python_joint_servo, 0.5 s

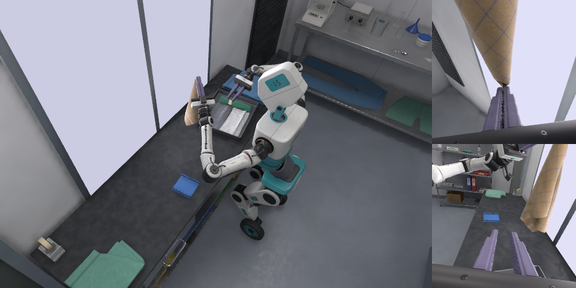R joints 109 63 -99 113 -23 44 119, 423 -49 298, 5 94 -34, 100 -5 -1, 27. L joints 117 71 -99 122 137 19 146, 533 157 528, 68 -59 42, 66 76 0, 2. Torso joints 252. Base. Camera -290 1231 1639, 33 -53 -78, -81 -58 6
right.servo_j([1.896, 1.092, -1.730, 1.967, -0.410, 0.763, 2.077])
right.gripper.move(0.027)
left.servo_j([2.036, 1.243, -1.731, 2.130, 2.383, 0.330, 2.554])
left.gripper.move(0.002)
torso.move(0.252)
base.move(0.000, 0.000, 0.000)

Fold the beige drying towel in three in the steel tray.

right.servo_j([1.816, 1.105, -1.698, 1.941, -0.296, 0.777, 1.928])
left.servo_j([1.411, 1.180, -0.952, 2.031, 1.876, -0.012, 2.992])
left.gripper.move(0.000)
torso.move(0.253)
